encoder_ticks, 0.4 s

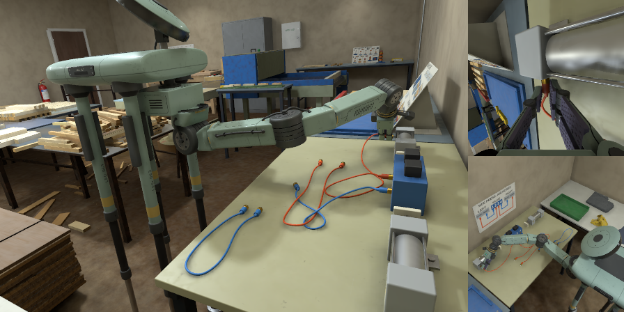R joints 10 97 -84 62 -62 65 52, 834 392 904, 3 66 -75, -6 -75 -66, 13. Torso joints 563. Base. Camera 838 -841 1255, -45 83 -33, 89 45 -9
2166,3152,1097,2754,1345,2793,2645,13,563,0,0,2048

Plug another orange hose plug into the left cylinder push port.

2150,3150,1099,2713,1344,2799,2624,0,563,0,0,2048
